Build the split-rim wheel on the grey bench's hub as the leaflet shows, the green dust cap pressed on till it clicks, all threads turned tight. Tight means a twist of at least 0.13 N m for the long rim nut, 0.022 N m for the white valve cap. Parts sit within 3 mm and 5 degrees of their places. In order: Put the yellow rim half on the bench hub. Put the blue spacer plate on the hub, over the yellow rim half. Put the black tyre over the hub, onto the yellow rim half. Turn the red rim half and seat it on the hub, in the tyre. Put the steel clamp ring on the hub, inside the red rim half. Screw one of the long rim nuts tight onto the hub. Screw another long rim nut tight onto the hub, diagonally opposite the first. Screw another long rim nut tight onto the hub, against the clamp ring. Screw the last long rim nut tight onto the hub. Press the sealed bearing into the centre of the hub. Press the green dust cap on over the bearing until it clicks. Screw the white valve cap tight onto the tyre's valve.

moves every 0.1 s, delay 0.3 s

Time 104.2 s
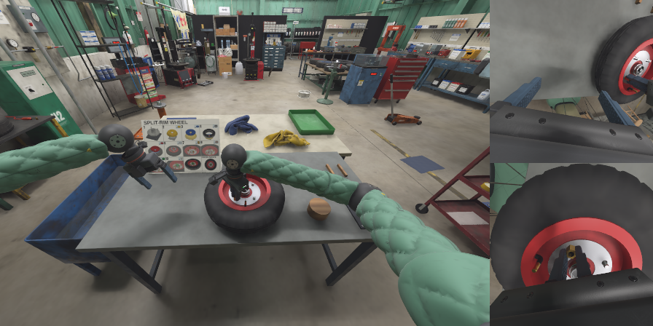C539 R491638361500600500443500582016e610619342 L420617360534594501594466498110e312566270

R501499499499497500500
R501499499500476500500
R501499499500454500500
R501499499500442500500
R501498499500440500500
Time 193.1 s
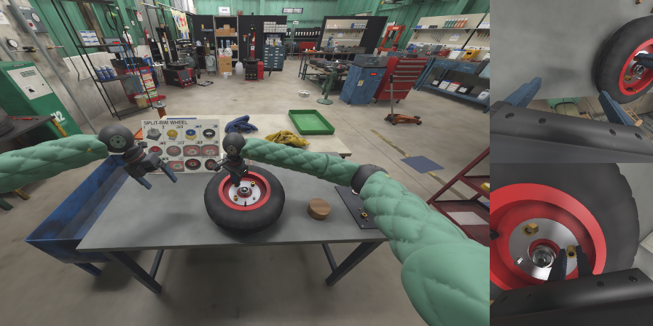C539 R490639380500600500427500569018e611602350 L420617360534594501594466498110e312566270

R502498498500514500500
hold
hold
hold
R502498498500509500500
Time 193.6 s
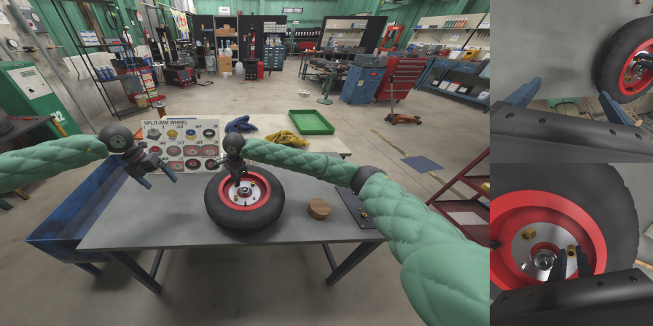C539 R490639381500600500438500579018e611604349 L420617360534594501594466498110e312566270

R502498498500516500500e496504500
R502498498500514500500
hold
hold
R501498498
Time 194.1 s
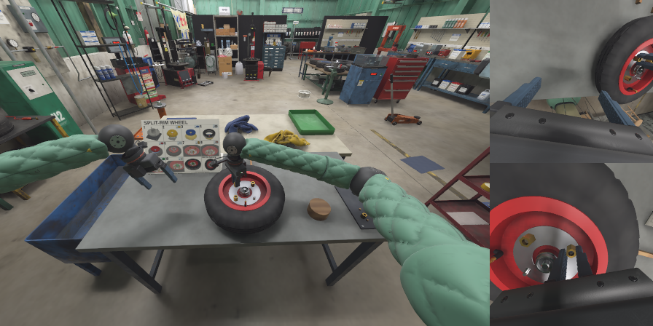C539 R490639380500600501450499587018e611605349 L420617360534594501594466498110e312566270

R501498498499501500500
R501498498499508500500
R501498498500515500500
R501498498500513499500
hold
hold
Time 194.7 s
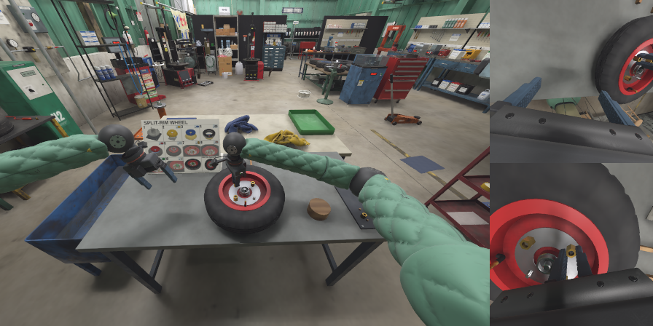C539 R490639380500600500457500590017e611605349 L420617360534594501594466498110e312566270

hold
R501498498500499500511
hold
hold
hold
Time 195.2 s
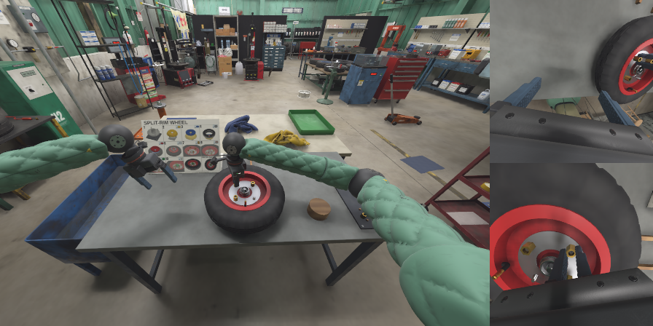C539 R490638380500600500468500595016e610606348 L420617360534594501594466498110e312566270

R501499500500488500500
R501499500500466500500
R501498499500448500500
R501498498500441500500
R501498499500441500500
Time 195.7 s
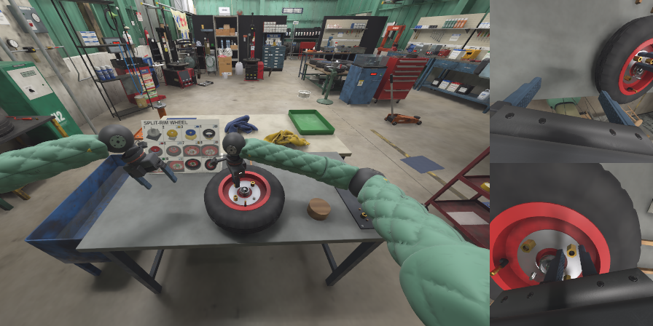C539 R490638381500600500456500590027e610606349 L420617360534594501594466498110e312566270

R501499499500440500500
R501498499500440500500
R501499499500441500500
R501498500500440500500
R501499499499441500500
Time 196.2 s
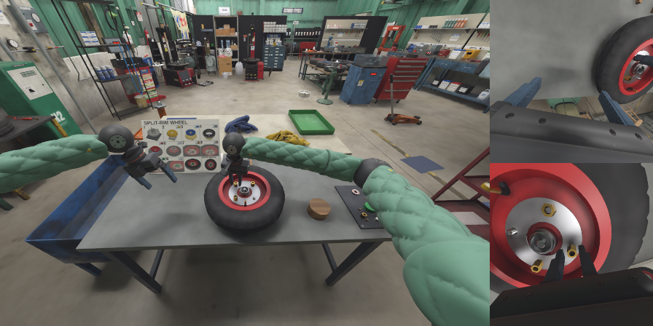C539 R490638380500600500400500509027e612597351 L420617360534594501594466498110e312566270

R501498499499454501473
R501499499500475500500
hold
hold
hold
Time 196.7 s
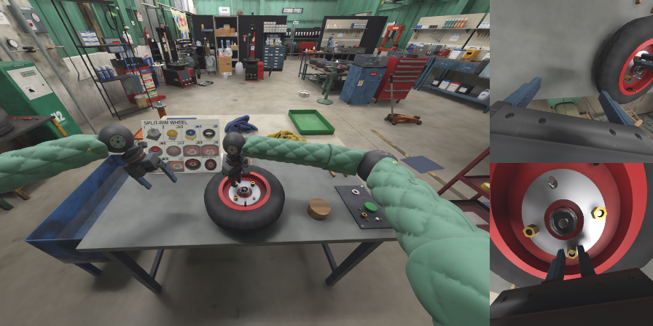C539 R490639380500600500433500425017e614590353 L420617360534594501594466498110e312566270

hold
R501498500500517500500
R501498500500532500500
R501498500500527500500e497505500
R502498500501513500500
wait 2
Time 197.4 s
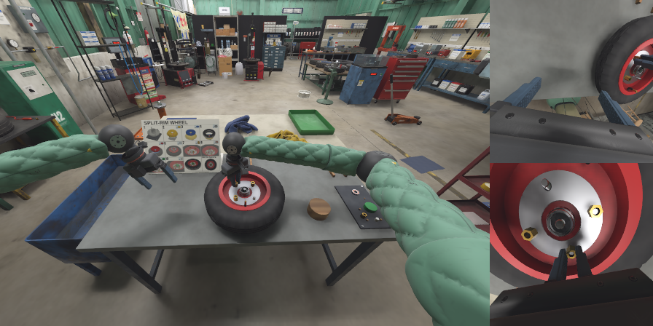C539 R490638380500600500421500439018e613591353 L420617360534594501594466498110e312566271

R502498499500502500510
R502498499500502500509
hold
hold
R501498499
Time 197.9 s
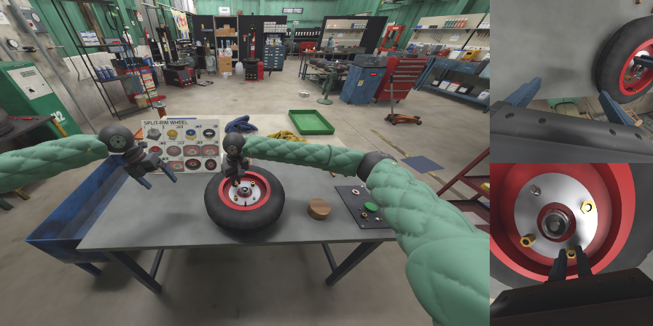C539 R490639380500600500415500447018e614591353 L420617360534594501594466498110e312566270

R501492499
R502485499
R508476498502498500500
R515471497503496501500
R526472495505493502500
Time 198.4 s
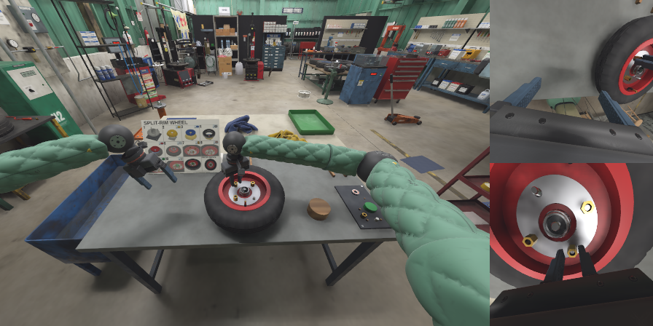C539 R491637380500600500415500448027e614590353 L420617360534594501594466498110e312566270

R536477494507491502503
R546485492510488501500
R552491491511486501500
R554496490510486500500
R555497490509486498500
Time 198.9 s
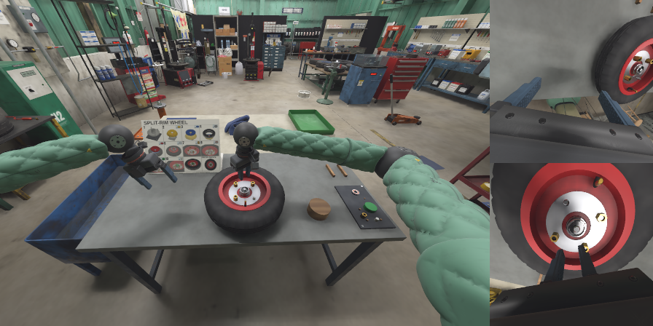C539 R502625379497600509421503439027e624584350 L420617360534594501594466498110e312566270

R555499490509486496500e547489463
R556500490508486495500e546488460
R556501490507486495500e546488456
R557502490506486495500e543489453
R557503491504486494500e539490453
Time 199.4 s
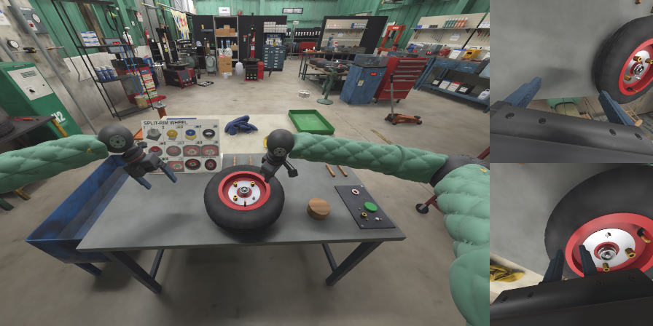C539 R529624374496597525439518423030e651578332 L420617360534594501594466498110e312566270

R557504492502487493500e535489454
R557505493501487492500e531487455
R556506493500487491500
R557507492499487491500
R556507490498487493500
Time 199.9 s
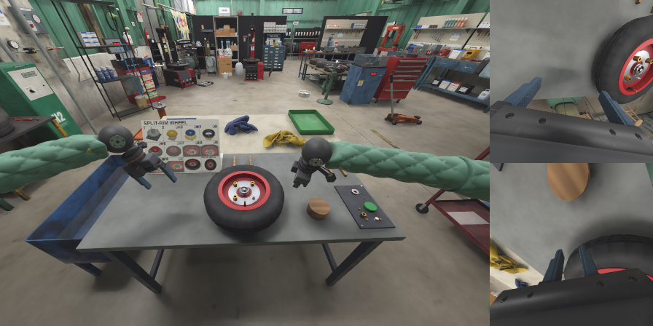C539 R557625370499595532462529412030e673572307 L420617361534594501594466498110e311566271

R556508488496486494500
R554509486494486495500
R553511484492486496500
R551512482490487496500
R550513482490487497500
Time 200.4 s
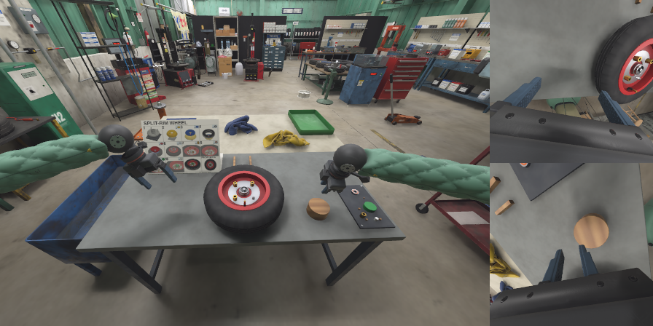C539 R586630366504596529488529405030e687566282 L420617361534594501594466498110e311566271

R548514483490487498500
R545515484491488499500
R542516486491489500500
R537516488492490501500
R532515489493491502500
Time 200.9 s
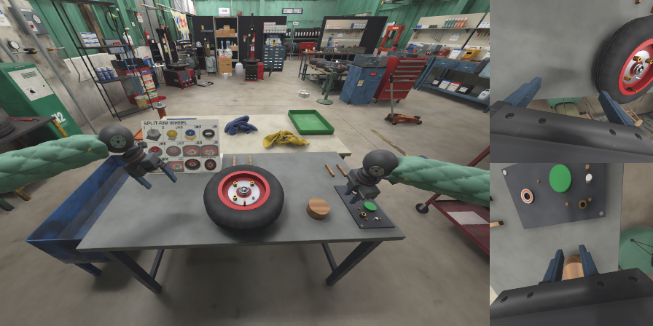C539 R611637357504599513512513402030e693561260 L419617361534594501594466498110e311567271

R524512491495493501500
R518509494496495501500
R509504496
R504500498499499500500
hold
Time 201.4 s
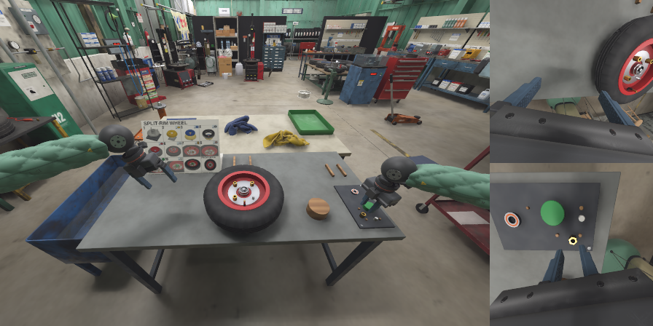C539 R628645352500600502527501404030e695558249 L419617361534594501594466498110e311567272

hold
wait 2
R498498499
hold
R498498499
hold
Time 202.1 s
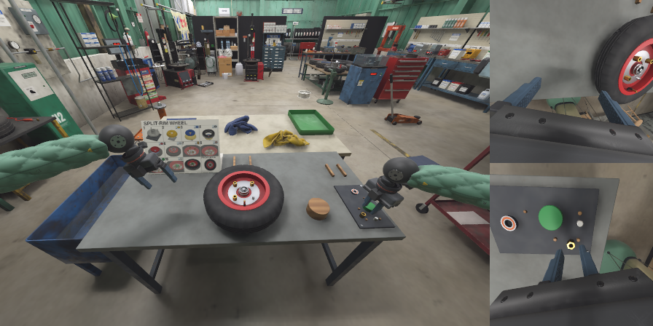C539 R630646352500600500529500404030e695557248 L419617361534594501594466498110e311567271

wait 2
R499504499
R499509499
R498514500
R498516500
R499516499
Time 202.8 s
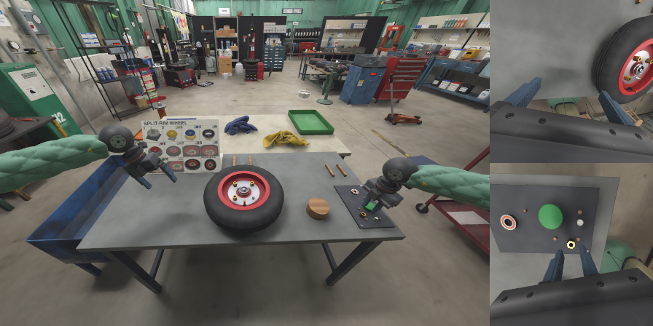C539 R629646352500600500529500404030e695558249 L419617361534594501594466498110e311567271

R500514498
R499510499
R499507499500500500470
R500504499
R500501499
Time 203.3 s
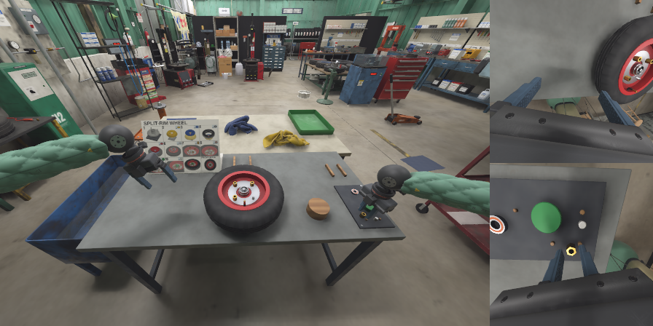C539 R629655352500600500529500404030e694559251 L419617361534594501594466498110e311567271

hold
hold
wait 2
R498492499
R496483500501499500500
R492473501502495499500
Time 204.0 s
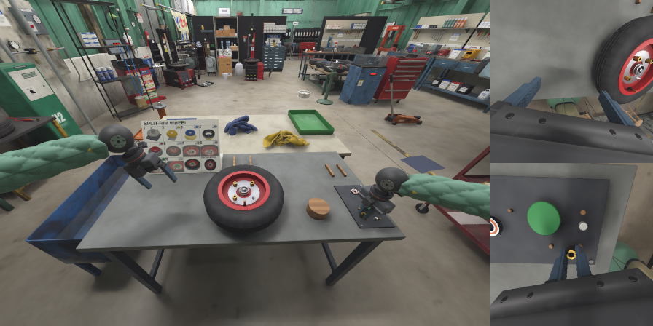C539 R629657352500600500529500404016e694560252 L419617361534594501594466498110e311567271

R485466503504491498500
R475462507506484496500
R466464510508479494500
R459467513509474493500e496505529
R454470516509472493500e493506536
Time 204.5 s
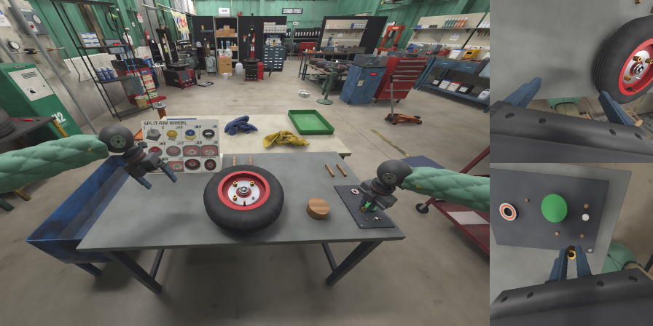C539 R625646353502600504537503407016e694559251 L419617361534594501594466498110e311567271

R451473517509471493500e491507541
R450478515508471494500e490509541
R448479513506470494500e488507545
R447480513505470494500
R447484511504471494500
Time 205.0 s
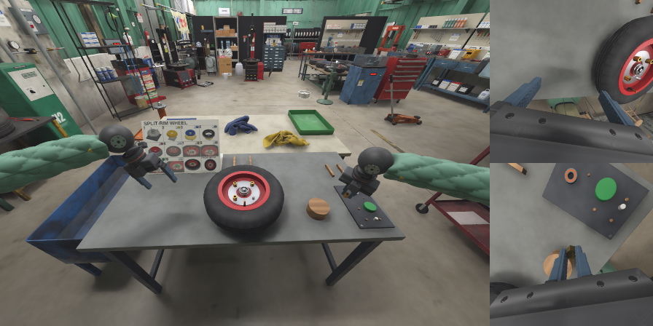C539 R603632361508597521576508435016e692561264 L419617361534594501594466499110e311567271

R445486509504471494500
R444489506503470494500
R444492503501470494500e475504552
R442494501500470494500
R443495499499470494500
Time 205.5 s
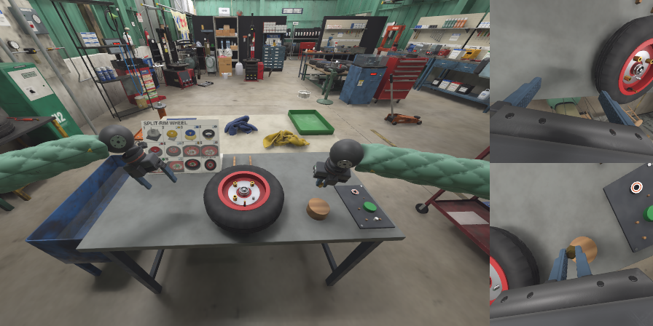C539 R576623367504595532598502483016e685564286 L420617361534594501594466498110e311567271

R443497496496469495500
R444498494494469495500
R444499491492468494500e459499552
R446501489490468493500e454498552
R448504489488469493500e451501550
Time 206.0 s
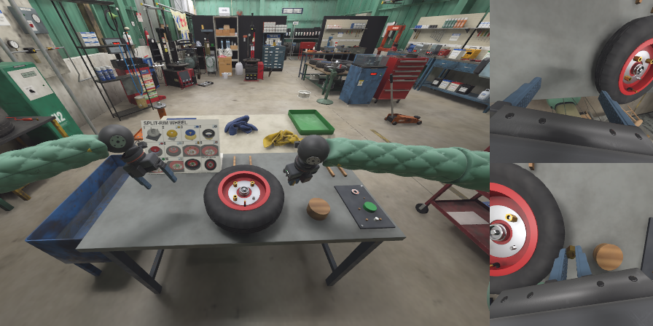C539 R546621367497596529593492537016e671566312 L420617361534594501594466498110e311566271

R452509490488472494500e453503544
R459512494490475496500
R466514496492478497500
R475513498494484497500
R482510499496489498500
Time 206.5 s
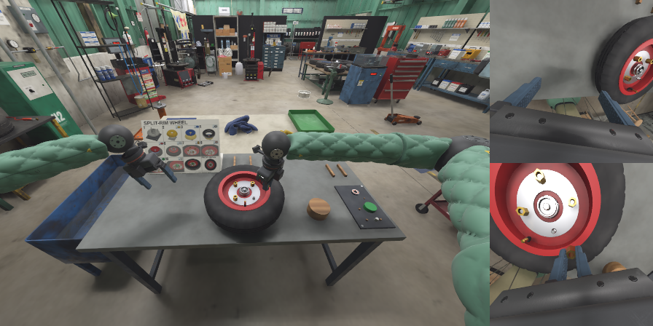C539 R520624362497600509560494580016e649566336 L420617360534594501594466498110e312566270

R491505499498494499500
R498501499
hold
hold
hold
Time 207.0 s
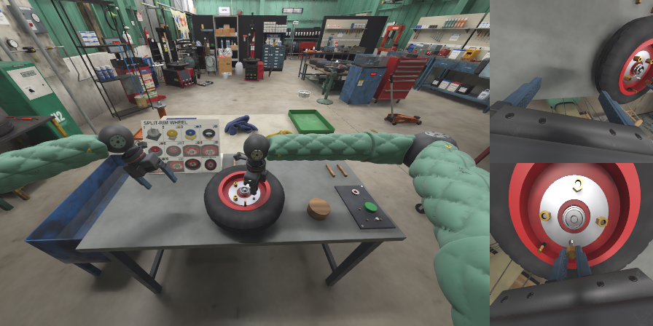C539 R510630362500600500541500591016e635569346 L420617360534594501594466498110e312566270

hold
R502499500
hold
R502499499
hold
hold
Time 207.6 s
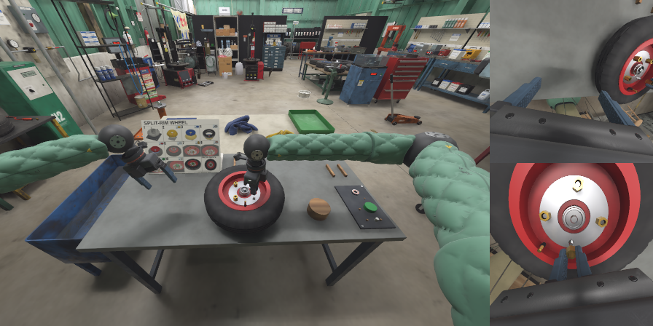C539 R510630362500600500541500591016e635569346 L420617360534594501594466498110e312566270

R501503499
R501507499
R501511499
R501512499
R501511499
R501509499
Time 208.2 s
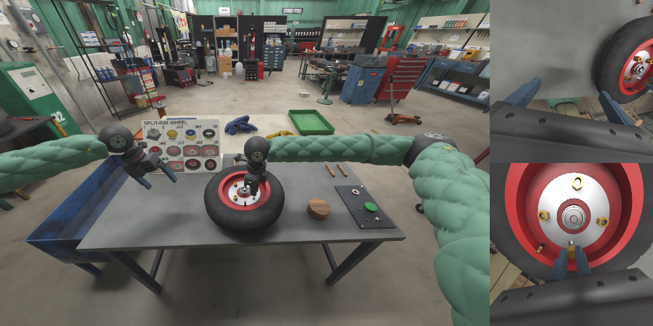C539 R510632362500600500541500591016e635570346 L420617360534594501594466498110e312566270

R500507498
R501509498
hold
hold
R501506498499500500500
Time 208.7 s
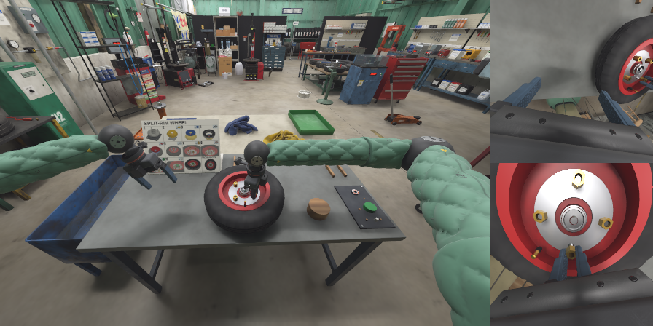C539 R510636362500600501541499591016e635572346 L420617360534594502594466498110e312566271

R500504498
R500501498
R500498498
hold
hold
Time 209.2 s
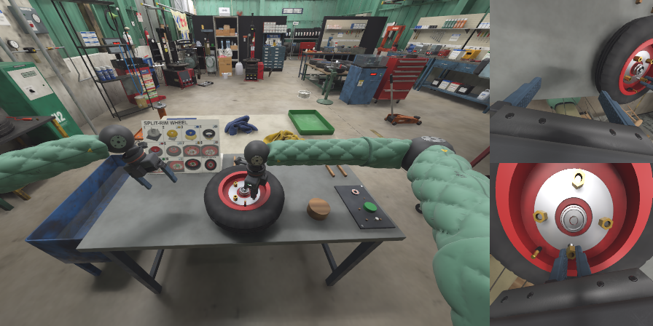C539 R510636362500600500541500591016e635572346 L420617361534594501594466498110e312567271

R501501498
R501504498
R501506498
R501505499
hold
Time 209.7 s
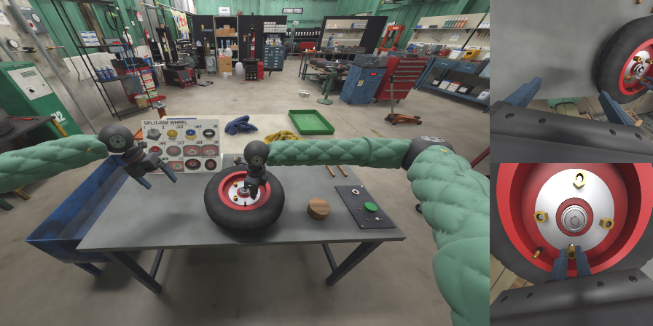C539 R510636362500600500541500591016e635572345 L420617360534594501594466498110e312566270

hold
R501501499500523500500
R501501499500546500500
R501501499500557500500e499513499
R501501499500560500500
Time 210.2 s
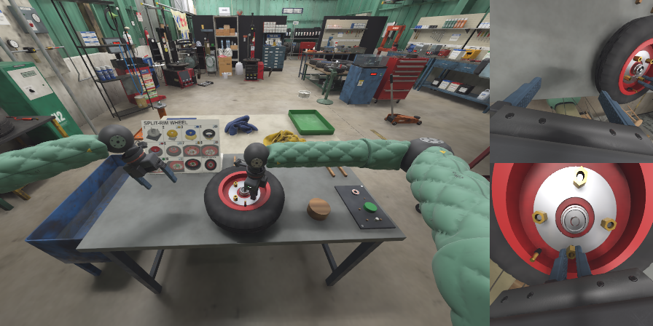C539 R510638362500600500543500590016e635573345 L420617360534594501594466498110e312566271

R501501498500560500500
R501501498500561501500e498513498
R501501498500559501500
R501501498500559500500
R501501498500560500500
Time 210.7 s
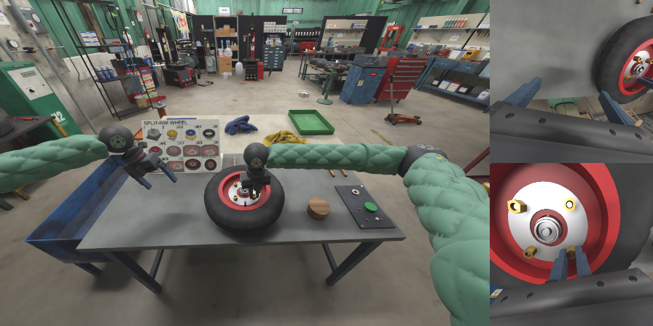C539 R510638362500600500599500512016e635578344 L420617360534594501594466498110e312566271

R501501498500561501500
R501501499500559500500e498515498
R501500499500560500500
R501500499500560500500
R501500499500560500500
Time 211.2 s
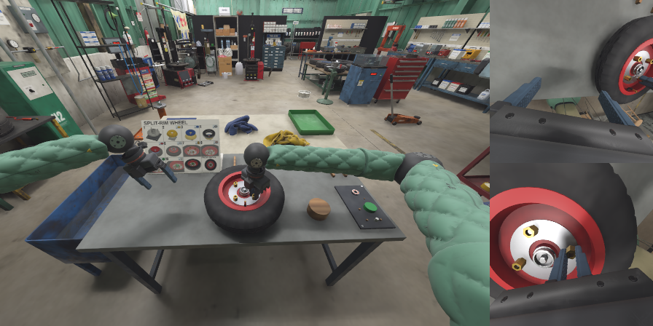C539 R510638362500600500561500421016e635584343 L420617360534594501594466498110e312566270

R501500499500559500500e497513498
R501500499500560500500
R501500499500559500500
R501500499500560500500
R501500499500560500500
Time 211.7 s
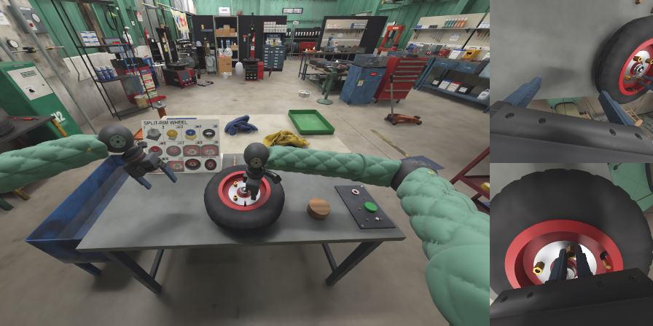C539 R510638362500600500463500407016e634591341 L420617360534594501594466498110e312566271

R501500499500559500500
R501500499500559500500
R501500499500560500500
R501500499500561500500e494517496
R501500499500560500500
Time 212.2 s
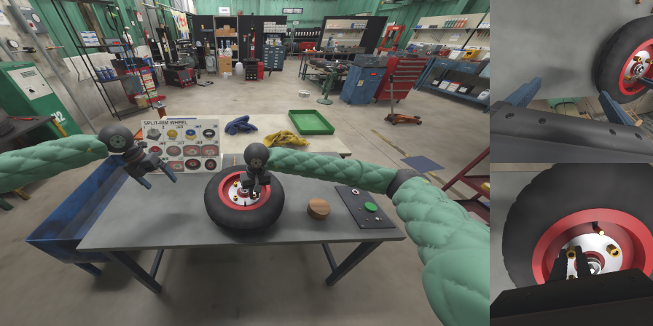C539 R510638362500600500401500484016e633599339 L420617360534594501594466498110e312566271

R501500499500560500500
R501500499500560500500
R501500499500559500511
R501500499500543500500
R501500499500521500500
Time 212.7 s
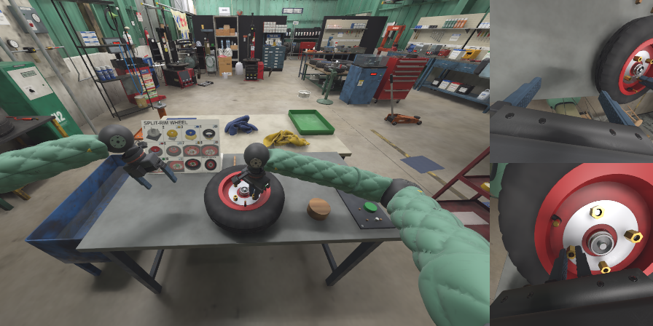C539 R510638362500600500437500578016e631607337 L420617360534594501594466498110e312566271

hold
hold
R501498499500483500500
R501498499500461500500
R501498499500446500500
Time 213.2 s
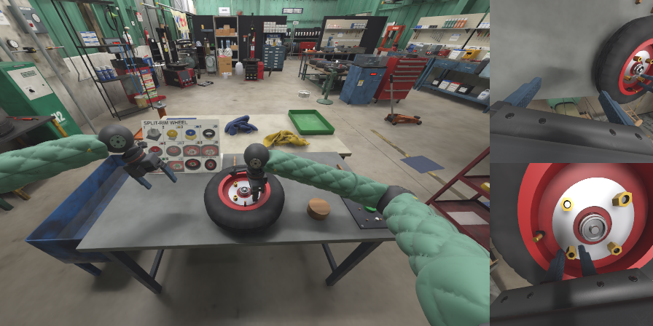C539 R510638362500600500481500598027e629613335 L420617360534594501594466498110e312566271

R501499499500441500500e504479508
R501499499500441500500
R501498500500442501500
R501499499500442501500
R501498499500442500500
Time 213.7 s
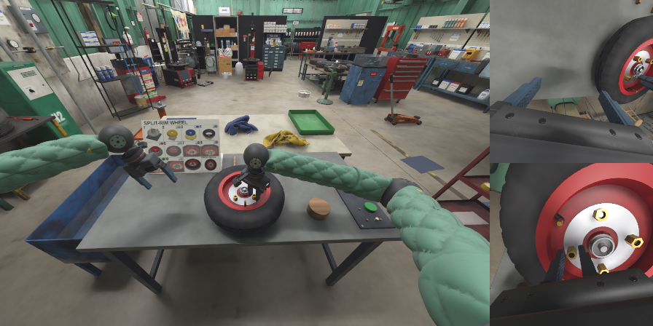C539 R510638361501600500418500558027e631607337 L420617360534594501594466498110e312566271

R501499499500441500500
R501498499500440500500
R501499499500442500500
R501498499500442501500e501485505
R501499499500442501500
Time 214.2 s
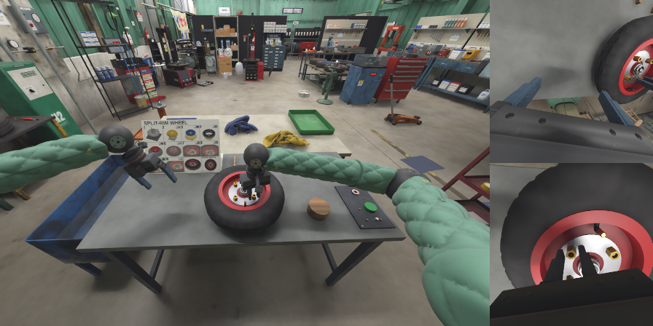C539 R510639361500600500409500459027e633598339 L420617360534594501594466498110e312566271

R501499499500442500500
R501498499500442500500
R501498499500442500500
R501498499500440501500e500486504
R500499499500440500500
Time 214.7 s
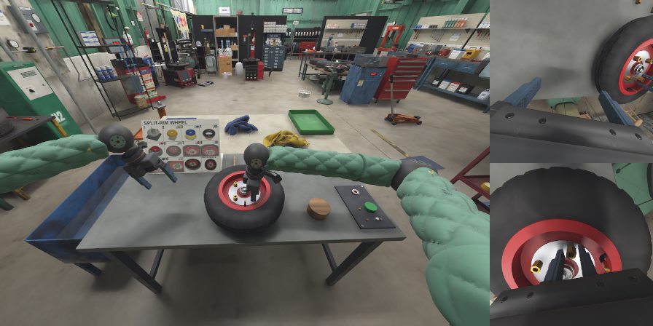C539 R510638361500600500488500401027e634591342 L420617360534594501594466498110e312566271

R501499499500441500500
R501499499500441500500
R501498499500442500500
R501498499500441500500
R501499499500442500500e498488504
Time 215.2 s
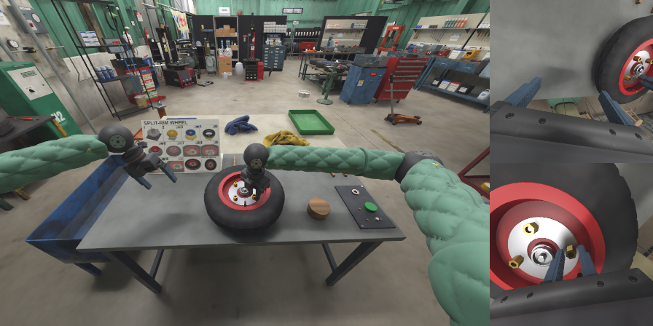C539 R510638361500600500580500440027e635584343 L420617360534594501594466498110e312566270

R501499499500441500500
R501499499500440500500
R500499499500453500473
R501498500500476500500
R501498499
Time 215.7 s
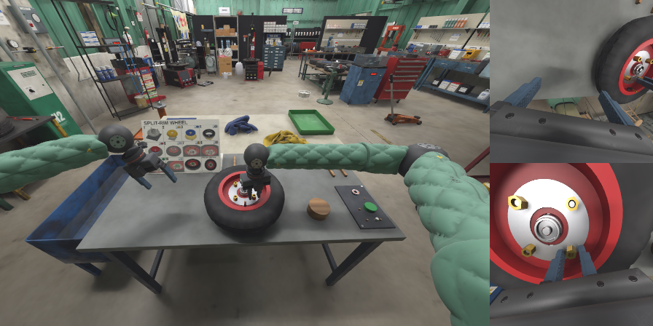C539 R510638361500600500592500538027e635577344 L420617360534594501594466498110e312566270

R501499499
hold
hold
hold
hold
